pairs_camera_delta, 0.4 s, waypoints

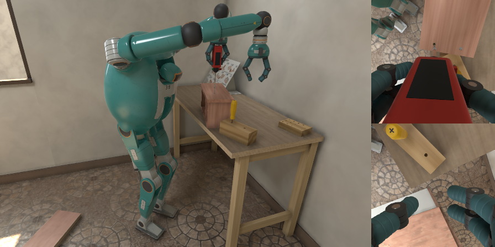R 316 -207 1029, 2 91 41, 100 2 -7, 30, tips 0 -24 146, 12 23 147, -12 23 147. L 160 -318 1181, -4 92 40, 99 -3 16, 35, tips 0 25 144, 12 -27 146, -12 -26 146. Base. Camera 1325, 1 -91 -41

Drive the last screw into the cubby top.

R: position x=+0 y=+1 z=+0 grip=+1 thumb thumb_x=+0 thumb_y=-1 thumb_z=+0 index index_x=+0 index_y=+1 index_z=-1 middle middle_x=+0 middle_y=+1 middle_z=-1 | L: position x=+0 y=+9 z=+4 rotation rx=-0.1 ry=-0.1 rz=+0.0 grip=-15 thumb thumb_x=+0 thumb_y=-44 thumb_z=-27 index index_x=+0 index_y=+39 index_z=-17 middle middle_x=+0 middle_y=+39 middle_z=-17 | base forward=+0 left=+0 turn_left=+0.0
